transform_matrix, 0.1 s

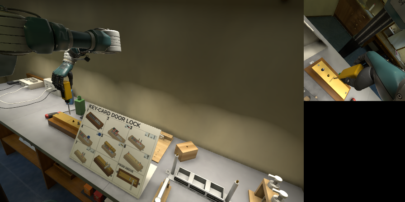R 355 43 292, 0 5 -100, -98 -18 -1, 35, tips 23 20 125, 19 71 126, 4 69 126, -13 66 121, -28 65 109. Base. Camera -179 -702 637, 84 33 -42, 41 -91 11
matrix: 0.185 -0.983 0.004 0.355 -0.981 -0.185 0.054 0.043 -0.053 -0.014 -0.999 0.292; gripper: 0.035; thumb: 0.023 0.020 0.125; index: 0.019 0.071 0.126; middle: 0.004 0.069 0.126; ring: -0.013 0.066 0.121; little: -0.028 0.065 0.109
base: 0.000 0.000 0.000

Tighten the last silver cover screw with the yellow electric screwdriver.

matrix: 0.048 -0.999 0.014 0.356 -0.996 -0.047 0.072 0.095 -0.071 -0.018 -0.997 0.290; gripper: 0.020; thumb: 0.021 0.053 0.114; index: 0.020 0.051 0.119; middle: 0.004 0.059 0.122; ring: -0.013 0.064 0.120
